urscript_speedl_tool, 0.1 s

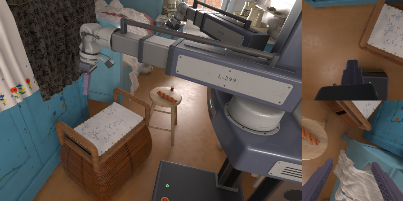R 119 435 1294, -42 90 8, -91 -42 -4, 74. L -223 454 648, -17 98 -8, 13 10 99, 0. Camera 1404, 5 59 81, 100 -9 0

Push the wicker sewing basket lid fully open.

speedl(in_tool([-0.019, -0.040, -0.071, -0.36, -0.17, 1.13]), a=5) # right
rq_move(19) # right
speedl(in_tool([-0.043, 0.093, -0.025, -0.02, 0.11, -0.04]), a=5) # left
rq_move(254) # left
